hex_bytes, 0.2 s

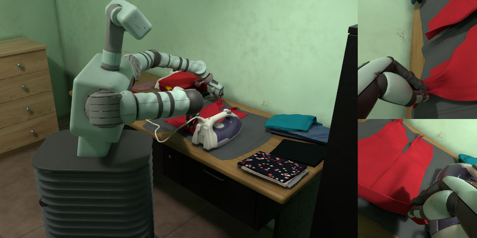R 46 736 1497, -16 98 15, 87 7 48, 0, tips 12 36 105, 19 44 106, 4 40 105. L 212 748 1869, 8 98 19, -97 4 22, 0, tips 13 -30 105, 19 -42 106, 4 -40 104. Camera 788, 0 42 91, 100 1 0

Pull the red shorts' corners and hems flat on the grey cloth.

800800800800800800FFF8008008008008008008008008007FA7C480883A7DD7D2FFF800800800800800800800800800
